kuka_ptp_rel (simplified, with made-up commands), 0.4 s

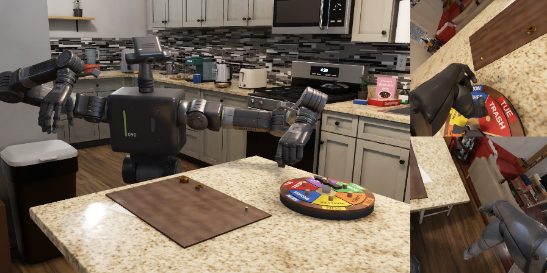R joints 122 48 -76 122 -93 99 -106, 410 -155 193, 0 0 -100, 100 0 0, 96, tips 15 -12 123, 21 106 124, 4 106 125, -13 107 122, -28 104 102. L joints -20 85 53 81 105 -88 -40, 389 577 100, 0 1 -100, -86 51 0, 23, tips 16 -20 106, 17 -73 107, 6 -43 74, -10 -40 66, -22 -39 59. Torso joints 224. Base. Camera 1620 566 484, -95 -19 -23, -20 98 1

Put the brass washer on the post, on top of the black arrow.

R: PTP_REL {A1 0.00, A2 -0.08, A3 -0.04, A4 -0.03, A5 -0.02, A6 0.00, A7 0.04}
L: PTP_REL {A1 -0.76, A2 -1.82, A3 -1.54, A4 20.95, A5 -1.61, A6 5.93, A7 15.80}
